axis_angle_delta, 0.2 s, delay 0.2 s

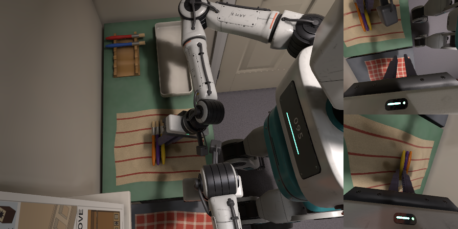R 449 -97 801, 50 -2 -87, 86 -4 50, 11. L 345 99 891, 0 0 -100, -100 4 0, 24. Base. Camera 423 176 1674, -1 -39 -92, -99 10 -3

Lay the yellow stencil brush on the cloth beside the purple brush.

right position: 0.1 0.0 0.0; gripper: 2.6
left position: 0.0 0.0 0.0; rotation: 0.13 0.00 0.99 0.1
base: 0.0 0.0 0.0
